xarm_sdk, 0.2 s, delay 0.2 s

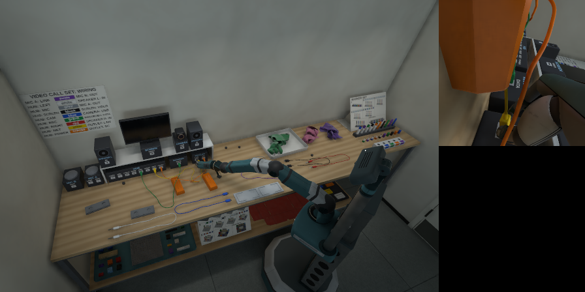R 904 174 46, 82 -35 -45, 49 84 24, 3, tips 16 33 124, 16 57 125, 7 45 62. Base. Camera 16 1036 1282, 48 -59 -66, -76 -65 3
arm.set_servo_cartesian([904.1, 174.3, 46.2, 151.7, 59.1, 124.7])
arm.set_gripper_position(29)
arm.move_thumb(15.7, 33.2, 124.0)
arm.move_index(15.9, 57.4, 125.2)
arm.move_middle(6.8, 45.5, 62.4)
base.move(0.0, 0.0, 0.0)

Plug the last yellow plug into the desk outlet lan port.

arm.set_servo_cartesian([902.6, 177.0, 47.0, 151.7, 59.2, 125.0])
arm.set_gripper_position(0)
arm.move_thumb(16.5, 48.2, 119.2)
arm.move_index(18.4, 42.7, 119.5)
arm.move_middle(6.8, 45.0, 62.8)
base.move(-0.2, 0.0, 0.0)
